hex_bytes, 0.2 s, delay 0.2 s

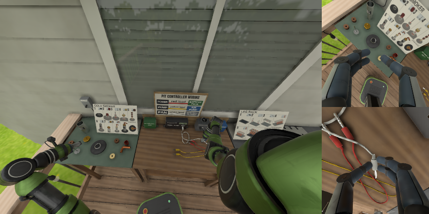R 395 921 467, 3 100 3, 75 -4 66, 9, tips 0 -15 145, 12 11 146, -12 11 146. L -490 593 253, -25 82 52, 81 -12 57, 23, tips 0 20 145, 12 -20 147, -12 -20 147. Base. Head -17 46. Camera 973, 0 72 69, 100 0 0

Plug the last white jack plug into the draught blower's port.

7E97F97DB7627F87A9FFF800800800800800800800800800800800800800800800D0D800800800800800800800800800800800800800800
